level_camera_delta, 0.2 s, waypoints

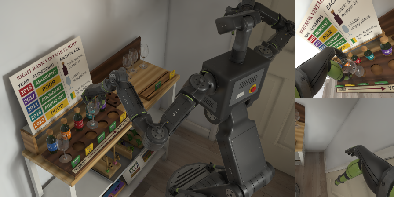R 500 924 1742, 0 100 0, -35 0 94, 96, tips 15 -12 123, 21 106 124, 4 106 125, -13 107 122, -28 104 102. L -208 1027 1167, -14 99 -1, 94 13 -31, 47, tips 15 -14 124, 24 -75 125, 6 -76 125, -10 -42 56, -22 -42 51. Base. Camera 1256, 3 65 76, 100 -4 0

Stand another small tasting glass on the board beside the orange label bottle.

R500501500499500500500 L452531436500488502485t501488498i499506499m500507498r501500500l500500500 B500500500
